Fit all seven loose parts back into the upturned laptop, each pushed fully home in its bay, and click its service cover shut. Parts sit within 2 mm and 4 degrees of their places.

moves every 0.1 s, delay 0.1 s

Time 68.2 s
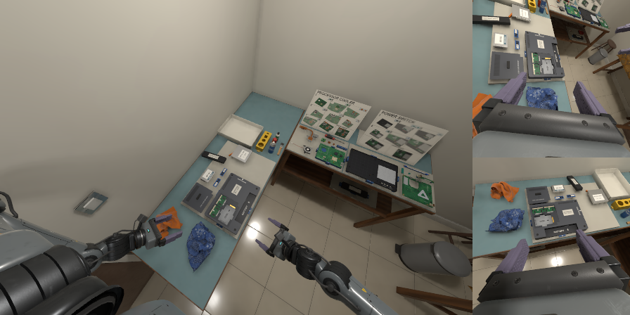C558 R534692275449568553556479580094e616610190 L436693280567561543567476429094e358586269 E530558

hold
B500500502
B501499507
B503498513
B505498520
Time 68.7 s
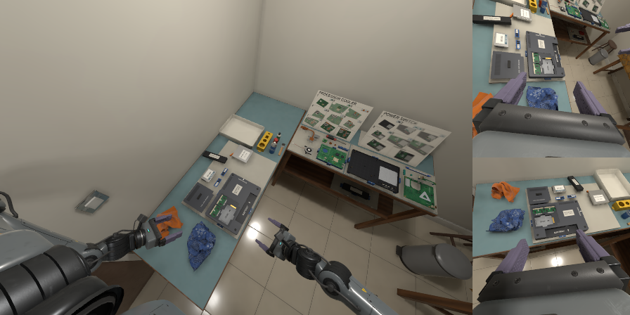C558 R531693275449568553555479581094e614611190 L433694279567561543567476430094e356586267 E530558

B506497527
B507497534
B508496539
B510495545
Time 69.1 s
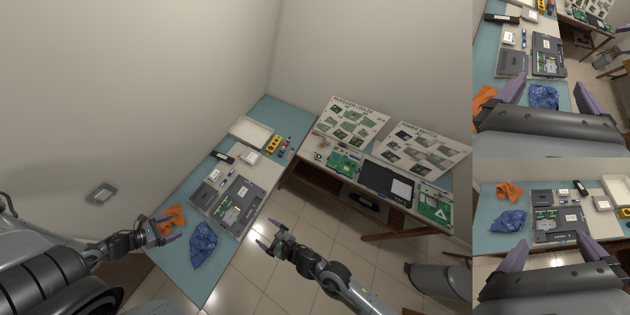C558 R527692275449568553555479581094e609610188 L429693280567561543567476430094e352585270 E530558

B511495550
B512494556
B513494561
B514494565
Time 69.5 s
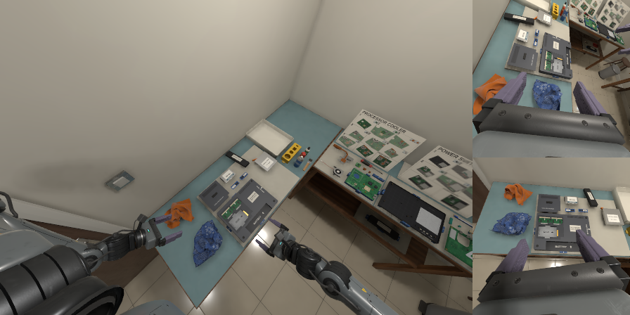C558 R527695277448568552555479581094e609613189 L429696281566561544568476430094e352588271 E530558

B515493568
B516493572
B516493575
B517493578
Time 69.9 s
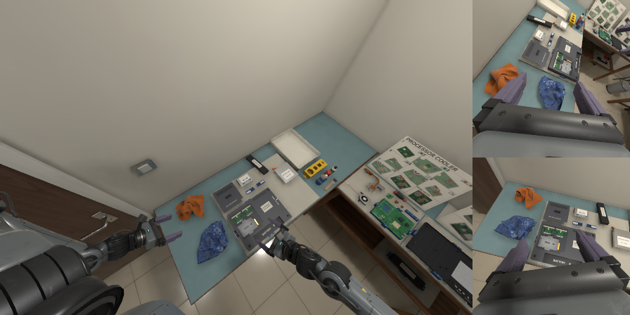C558 R526689275448568552554479581094e609607187 L428690278566561544568476431094e352582268 E530558

B517492580
B518492581
B518492582
B518492582
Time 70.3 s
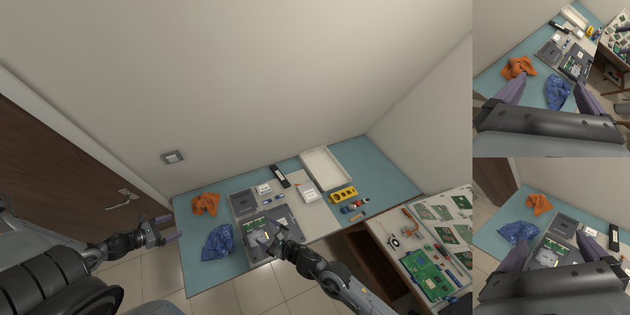C559 R529695277448568552554479582094e613613188 L431696279566561544568476431094e355588270 E530558

B518492582
B518492581
B517493580
B517493578
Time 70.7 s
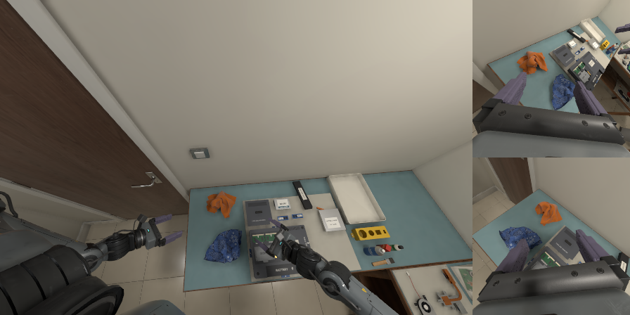C559 R526692278446568550552479583094e613610197 L428693277565561546570476433094e351585262 E530558

B516493575
B516493573
B515493569
B514493566
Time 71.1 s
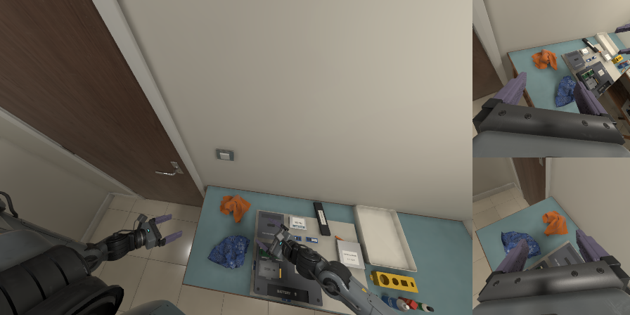C559 R526697275448568552554479581094e608614186 L427697278566561544568476431094e351590268 E530558

B513494561
B512494556
B511495551
B510495546
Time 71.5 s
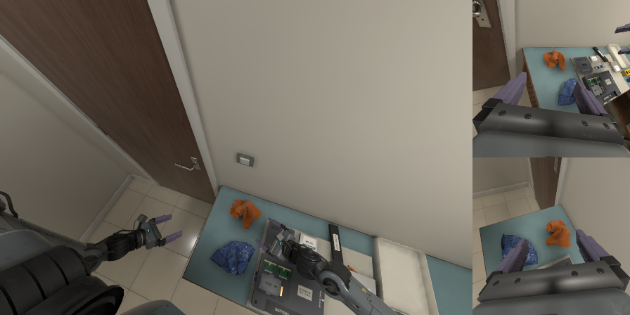C558 R527694277447568552554479582094e611612194 L429695279566561545569476431094e351587266 E530558

B509496540
B507497534
B506497528
B504497521
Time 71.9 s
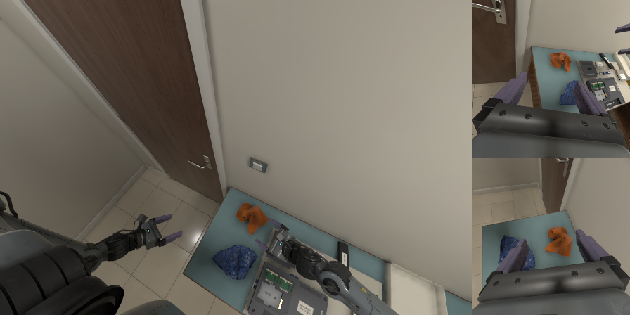C558 R529690277448568552554479582094e613607193 L430690279566561544568476431094e353583266 E530558

B503498514
B502499508
hold
hold
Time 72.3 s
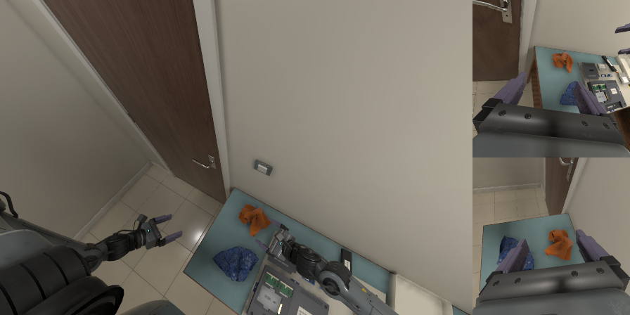C559 R531694273450568554557479580094e612612186 L433695279568561542566476429094e355587269 E530558

hold
hold
R505502498496504501492 L500500500500500500486
R511504496491509502500
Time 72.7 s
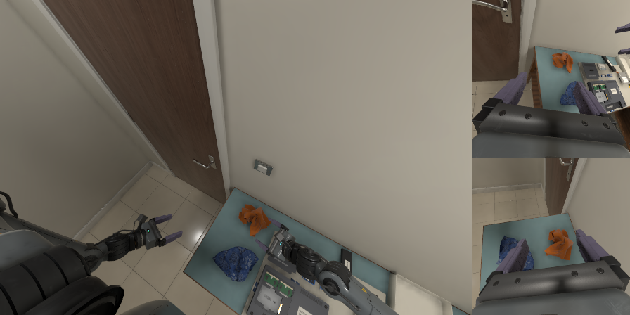C559 R532695273450569553559482579094e612612186 L433695279568561542566476429094e355587269 E530558

R521508492485517504500
R529511489479524505500
R536514485474531506500
R541515484473536505500
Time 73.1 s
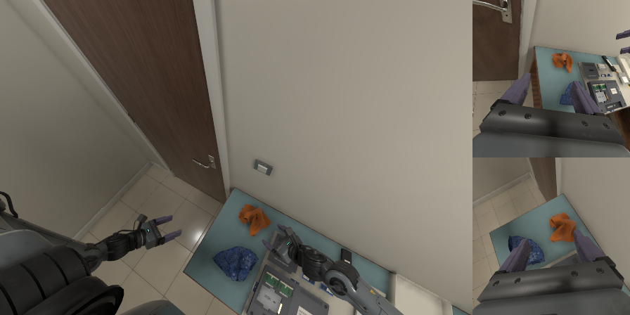C559 R542698269460579547580504560086e613610184 L433695279568561542566476429080e355587269 E530558

R542517483474538504500
R543517483476540503500
R542517483478542501500
R542517482480543499500
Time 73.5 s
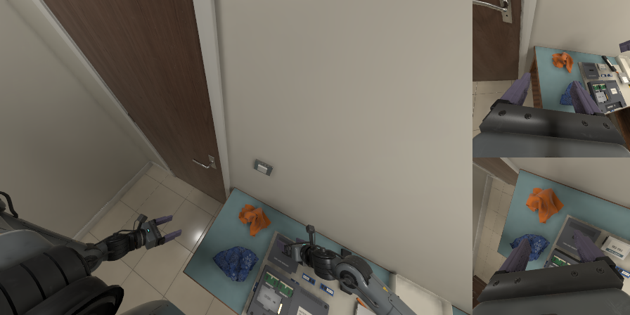C559 R563707260482594530597522490086e614609182 L433695279568561542566476429080e355587269 E530558

R541517483483544497500e498503507
R542518482485545495500
R542519483487545493500
R541519482489545492500
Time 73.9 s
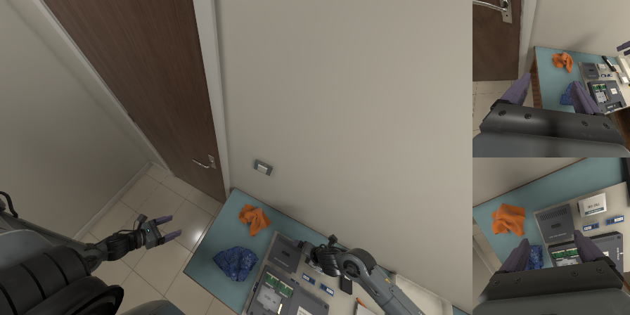C559 R579713253501599515574509434086e613610184 L433695279568561542566476429080e355587269 E530558

R542519482492545489500
R542520482494545487500
R541520483497544485500
R541519484499543483500
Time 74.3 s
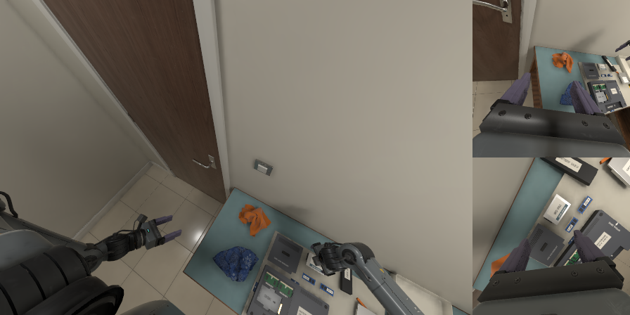C559 R598722245521598496515492401086e609616188 L433695279568561542566476429080e355587269 E530558

R538518484501539483500
R532516486502534484500
R523512490501524488500
R514507494501514492500
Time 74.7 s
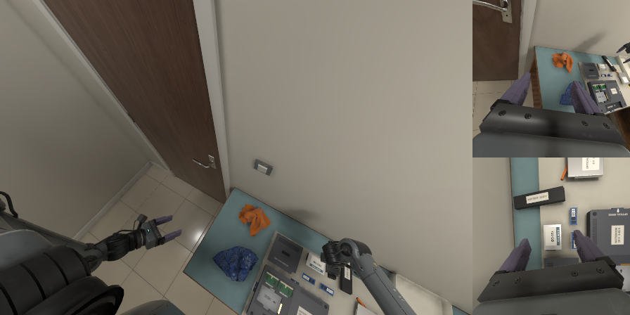C559 R615730238538590478456497410086e602624193 L433695279568561542566476429080e355587269 E530558

R507503498501507496500
hold
hold
hold
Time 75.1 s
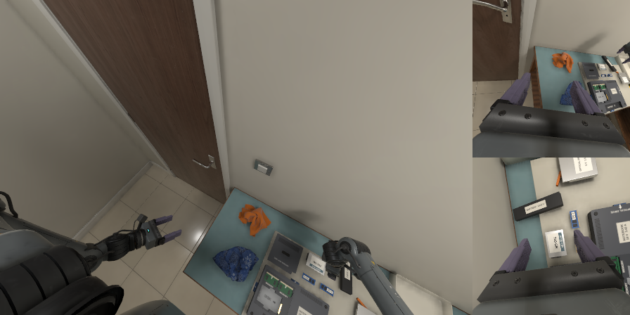C559 R616731237540589477450500413086e602625194 L433695279568561542566476429080e355587269 E530558

hold
R500504500e501502501 L500505500e500504500
R500512500e501510501 L500512500e500512500
R500520499e500518501 L500519500e500519499
R500524500e499522501 L500524500e499524497
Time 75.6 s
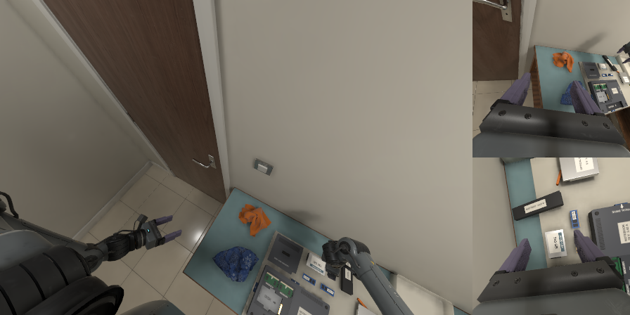C559 R616733237540589477450500413086e602628194 L433698279568561542566476429080e355591269 E530558

R500524501e499522501 L500525500e499524497
R500523500e499521500 L500523500e500522499
R500520500e500520499 L500520500e500520500
R500519500e501520499 L500519500e500519501
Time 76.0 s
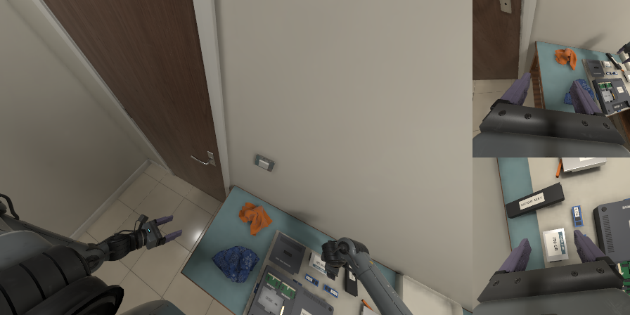C558 R614732239540589477450500413086e599626196 L431696281568561542566476429080e352590269 E530558

R500516500e502519499 L500516500e501517504
R500509500e503513498 L500509500e501510505
L500502500
hold
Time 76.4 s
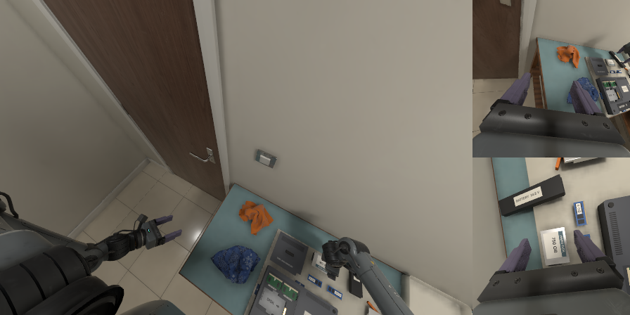C558 R616726242540589477451500413086e602619199 L432690282567561542566476429080e354582272 E530558

hold
hold
hold
E491502
